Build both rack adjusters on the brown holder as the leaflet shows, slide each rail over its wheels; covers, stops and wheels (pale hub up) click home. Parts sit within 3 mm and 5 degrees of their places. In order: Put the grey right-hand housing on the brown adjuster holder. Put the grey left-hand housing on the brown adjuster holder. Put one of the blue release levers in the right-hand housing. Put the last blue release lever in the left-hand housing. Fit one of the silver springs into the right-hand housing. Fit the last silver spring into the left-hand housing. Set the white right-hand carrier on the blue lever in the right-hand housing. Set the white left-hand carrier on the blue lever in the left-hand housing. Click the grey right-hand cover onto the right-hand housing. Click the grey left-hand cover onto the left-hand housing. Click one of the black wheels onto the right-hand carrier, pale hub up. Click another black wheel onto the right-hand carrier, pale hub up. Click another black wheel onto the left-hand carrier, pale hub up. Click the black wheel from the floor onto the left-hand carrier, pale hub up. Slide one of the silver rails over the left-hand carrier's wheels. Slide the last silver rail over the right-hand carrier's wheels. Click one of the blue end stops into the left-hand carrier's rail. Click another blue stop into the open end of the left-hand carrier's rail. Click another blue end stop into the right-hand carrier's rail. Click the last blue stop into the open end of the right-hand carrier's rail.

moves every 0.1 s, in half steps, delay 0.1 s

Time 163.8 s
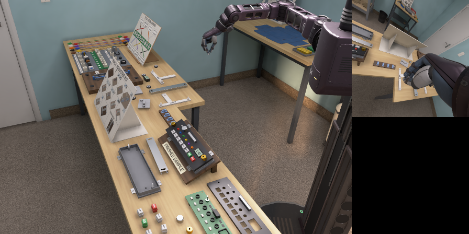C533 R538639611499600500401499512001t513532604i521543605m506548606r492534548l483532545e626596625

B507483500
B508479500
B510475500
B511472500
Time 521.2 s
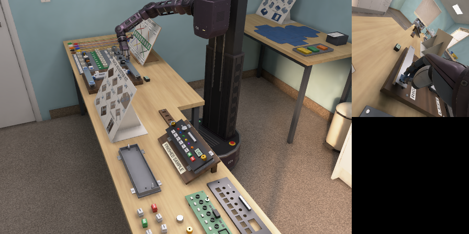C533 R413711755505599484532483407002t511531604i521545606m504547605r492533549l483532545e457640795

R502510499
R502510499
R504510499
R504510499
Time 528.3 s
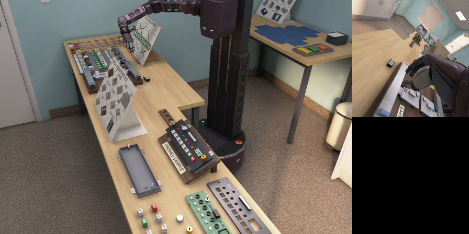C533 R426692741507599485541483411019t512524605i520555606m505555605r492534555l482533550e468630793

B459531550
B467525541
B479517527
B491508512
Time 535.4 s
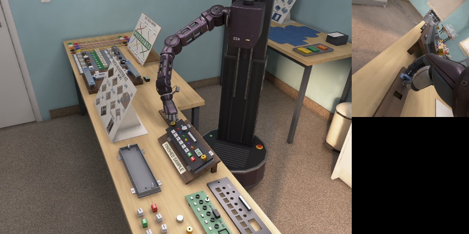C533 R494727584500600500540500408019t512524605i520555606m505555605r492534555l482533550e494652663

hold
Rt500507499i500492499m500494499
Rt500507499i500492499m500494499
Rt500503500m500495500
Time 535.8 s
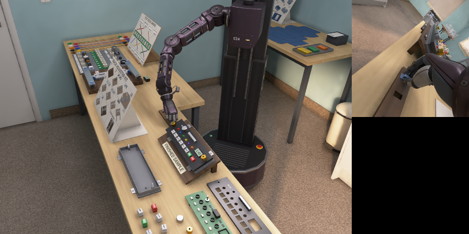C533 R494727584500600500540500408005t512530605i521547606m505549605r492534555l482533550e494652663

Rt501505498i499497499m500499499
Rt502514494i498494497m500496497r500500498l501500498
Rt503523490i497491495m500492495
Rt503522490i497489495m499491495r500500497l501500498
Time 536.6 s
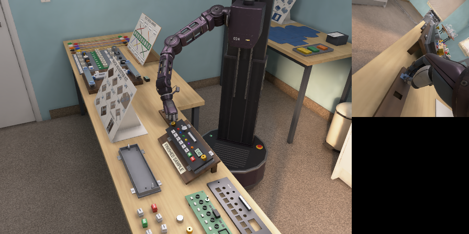C533 R494727584500600500540500408003t512532604i520547605m505548605r492534551l482533546e494652663

hold
Rr499500498l500501498
Rl501499500
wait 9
R502476501
R501452504
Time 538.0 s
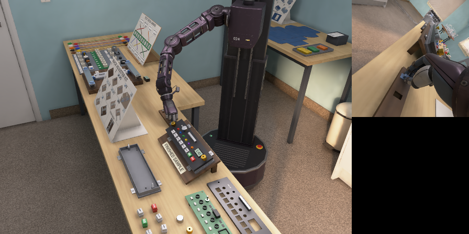C533 R494727584500600500540500408003t512532604i520547605m505548605r491534549l483532545e494652663

R497426511
R494412522500498500500
R484414548499494498500e460444557
R473426574498492499500
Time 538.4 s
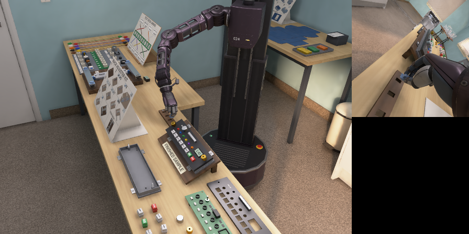C533 R493713587499600500540500408003t512532604i520547605m505548605r491534549l483532545e488644668

R463450598498492499500
R459472607499490498500
R458486609499490498500
R458492609499488498500
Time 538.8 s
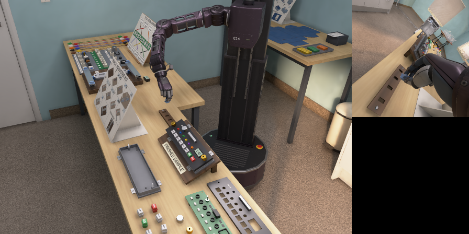C533 R486702605500600498545498411003t512532604i520547605m505548605r491534549l483532545e481636687

R460494609499488498500
R461496600499490498500
R466496586499492498500
R472496572499494498500
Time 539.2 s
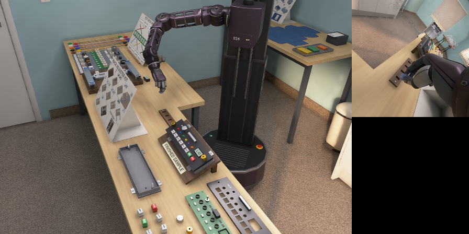C533 R476701629501600497552497415003t512532604i520547605m505548605r491534549l483532545e481631708

R480496553500496500500
R485498537500496500500
R493500519
R500500506
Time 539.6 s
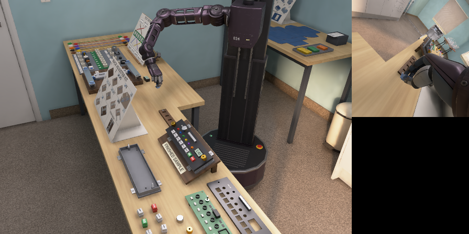C533 R472700639502600496555496417003t512532604i520547605m505548605r491534549l483532545e481628712

R502500499502500499500
hold
hold
hold
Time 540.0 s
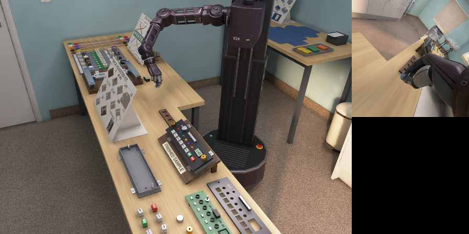C533 R472700640502600497555496417003t512532604i520547605m505548605r491534549l483532545e481628713

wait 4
B497497500
B488489500
R502500501 B478480501
B475476501
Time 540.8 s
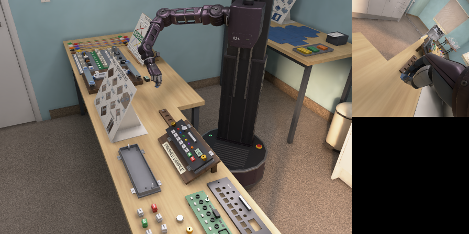C533 R471700643502600498555497417003t512532604i520547605m505548605r491534549l483532545e479629718

B480480500
hold
hold
R506498486
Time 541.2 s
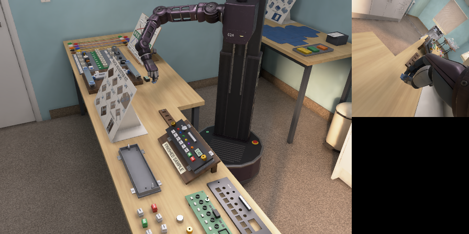C533 R466700654502600497555496417003t512532604i520547605m505548605r491534549l483532545e476629725

hold
hold
hold
hold
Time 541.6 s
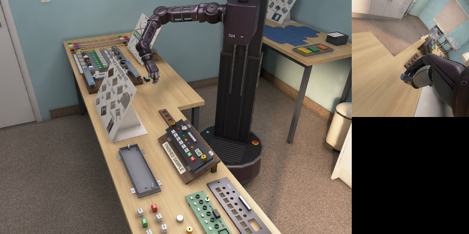C533 R467700652502600497555496417003t512532604i520547605m505548605r491534549l483532545e476629725

hold
B500500498
B498497488
B494493472
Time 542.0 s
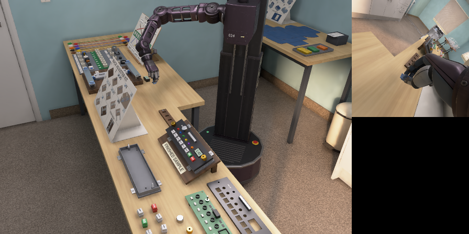C533 R467700652502600497555497417003t512532604i520547605m505548605r491534549l483532545e476629725

B490488455
B488485443
B487485439
B488486443
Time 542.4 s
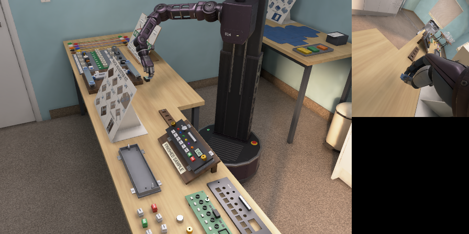C533 R456701678502600497543496410003t512532604i520547605m505548605r491534549l483532545e477629752

B490488454
B493492470
B497497487
hold
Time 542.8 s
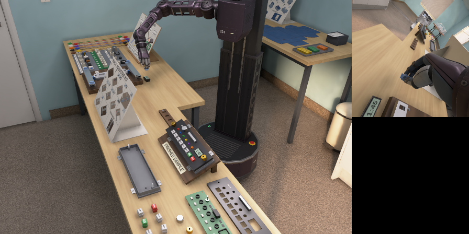C533 R451700699501600496532496405003t512532604i520547605m505548605r491534549l483532545e479629767

hold
hold
hold
hold
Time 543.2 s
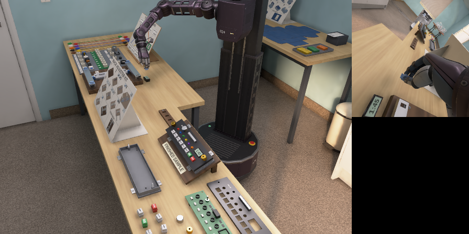C533 R451700699501600497532497405003t512532604i520547605m505548605r491534549l483532545e479629767

hold
hold
R487502504
R468504511500498500500
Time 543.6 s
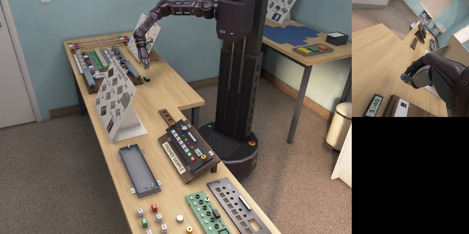C533 R451700699501600497532496405003t512532604i520547605m505548605r491534549l483532545e479629767

R447508517
R435512520500498500500
R443520518500498500500
R458526514
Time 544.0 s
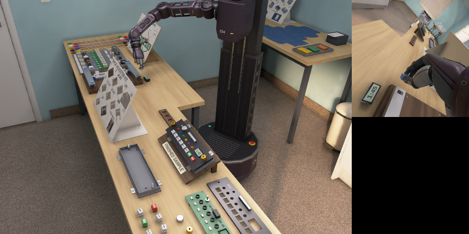C533 R439703703502600496533496406003t512532604i520547605m505548605r491534549l483532545e477634760

R477526506501498502500
R493524504
R501516502
hold
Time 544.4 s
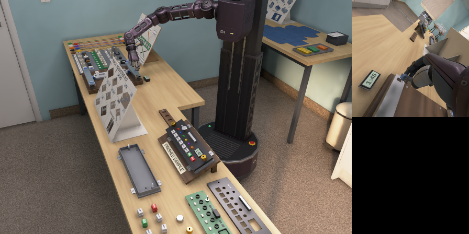C533 R435708705502600496534496406003t512532604i520547605m505548605r491534549l483532545e476637756

hold
R504498499
hold
R502498499
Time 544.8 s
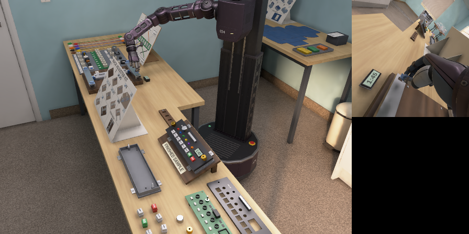C533 R435709705501600496534496406003t512532604i520547605m505548605r491534549l483532545e476638756

hold
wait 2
R504502499
R506508498498502501500
R506510498
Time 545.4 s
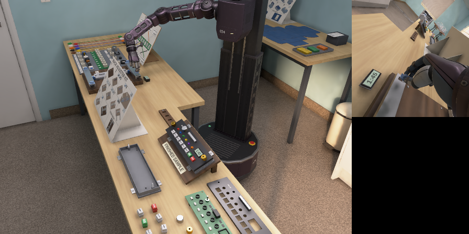C533 R435709705501600496534496406003t512532604i520547605m505548605r491534549l483532545e476638756

R506510498498500501500
R504510499499500502500
R504510499
R504508499498500501500
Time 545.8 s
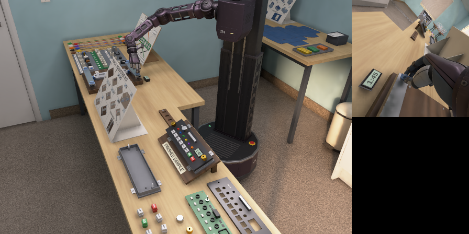C533 R436712705500600495533495406003t512532604i520547605m505548605r491534549l483532545e477639756

R501508498
R502510499
R502512499
R502512499
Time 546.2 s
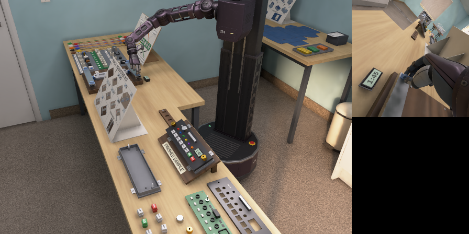C533 R436714704501600494533494406003t512532604i520547605m505548605r491534549l483532545e477640755

R502510499
hold
R502500499
hold
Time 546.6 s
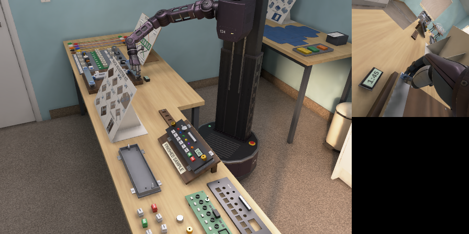C533 R436714704501600494533494406003t512533604i520547605m505548605r491534549l483532545e477641754

hold
hold
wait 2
R502506499
R502510499
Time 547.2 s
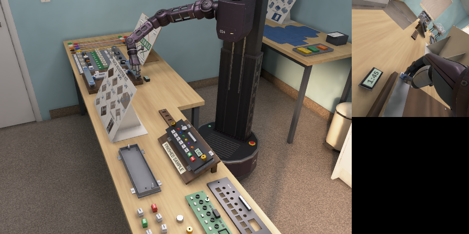C533 R436714704501600494533494406003t512533604i520547605m505548605r491534549l483532545e477641754

R502516501
R502520501
hold
hold
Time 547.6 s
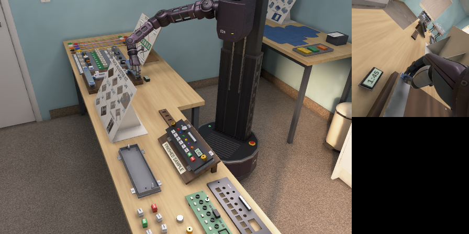C533 R436715704500600493533494406002t512533604i520547605m505548604r491534549l483532545e477642754

Rt503517493l500499501
hold
R502510501
R502504501
R502500499i498490496
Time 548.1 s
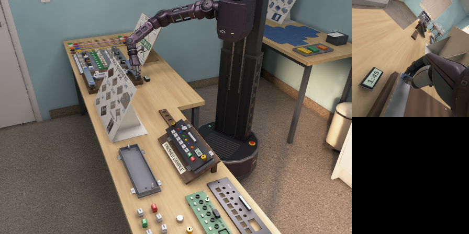C533 R436715704501600494533494406003t512533604i520547605m505548604r491534549l482531546e477641754

R502496499
hold
hold
hold
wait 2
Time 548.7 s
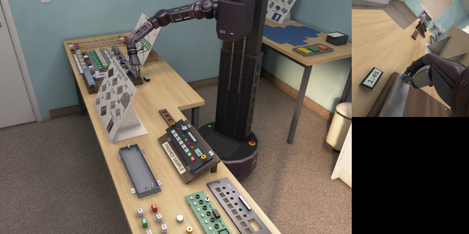C533 R436714704501600494533494406003t513532604i521547605m505548605r491534549l482531546e477641755

R502498499
R499498498
R499498496
R498498494
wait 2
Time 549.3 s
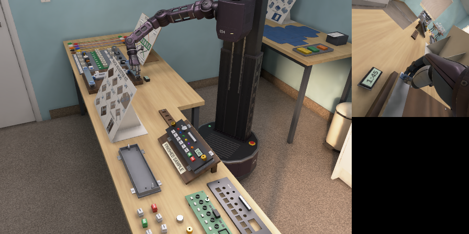C533 R435714704501600494533494406003t513532604i521547605m505548605r491534549l482531546e477641754

hold
Rt501509497i499495498m500495498
Rt500501500i500499500m500499500
Rt500498500i500502500m500502500
Rt500496500i500504500m500504500
hold
Rm500501500
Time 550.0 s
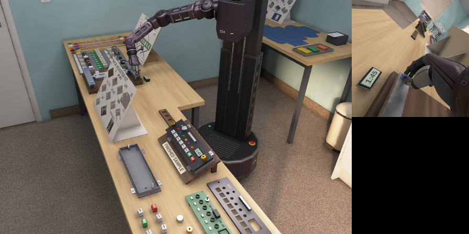C533 R435714704501600494533494406009t513529604i521550605m506551605r491534549l482531546e476641754

Ri499502500m500501500r500500503l500501502
Rt500499500
R502496499r500499503l500500502
R502490499t500499500r500500502
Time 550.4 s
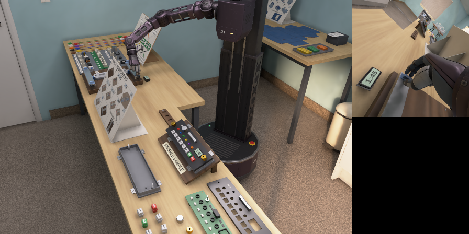C533 R435714704501600494533494406013t513527604i520552606m506552605r491534551l482532547e476641754

R502480499r500500502l501500501
R504470499
R504464499r500500502
R502460499l500501501
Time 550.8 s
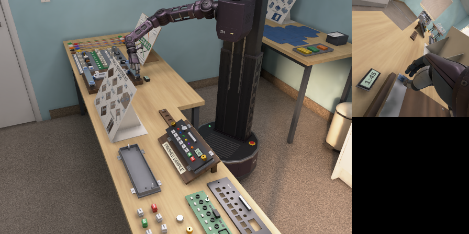C533 R435710704501600494533494406014t513526604i520552606m506553605r491533554l482532549e477638756

R502464499
R502472499
R502482499l500500501
hold
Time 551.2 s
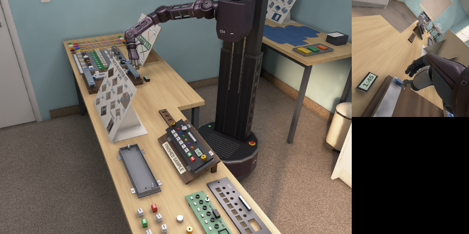C533 R435703704500600494533494406014t513526604i520552606m506553605r491533555l482533550e477635758

hold
hold
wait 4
R506476498t500488500i500512500m499512500
R513452494t500476500i500524500m499524500
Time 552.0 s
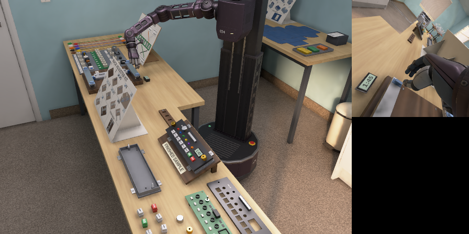C533 R435703704501600494533494406015t513526604i520553606m506553605r491533555l482533550e477634759

R531434485t500467499i500532499m500531501
R549426476t500474499i499524499m500525500
R557436474
R557452474i500504499
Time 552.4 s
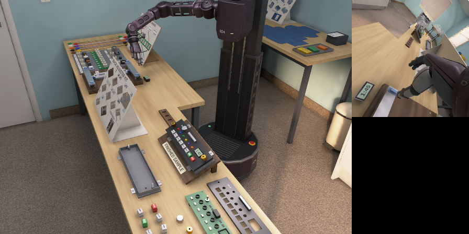C533 R442689700500600494533495406081t512492604i520587605m505587606r491533555l482533550e479627767

R545468477
R534478482
R518490491
R507496496
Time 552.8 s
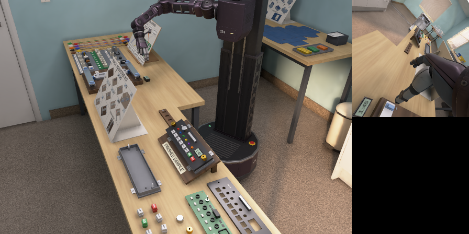C533 R451683696500600494533495406081t513490603i520589604m505589605r491533555l482533550e480625770

hold
hold
hold
hold
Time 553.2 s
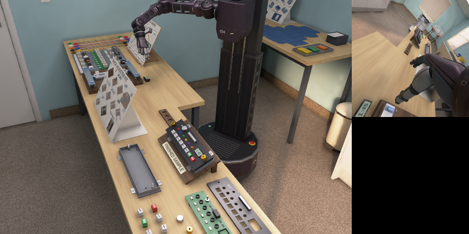C533 R451683696501600494533494406081t513490603i520589604m505589605r491533555l482533550e480625769

hold
hold
hold
hold
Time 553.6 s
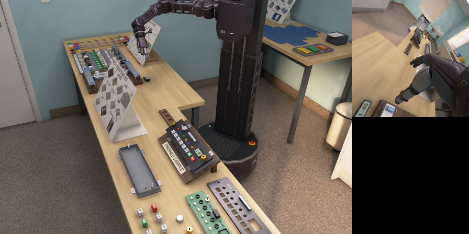C533 R451683696501600494533494406081t513490603i520589604m505589605r491533555l482533550e480625769

hold
hold
hold
hold
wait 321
done
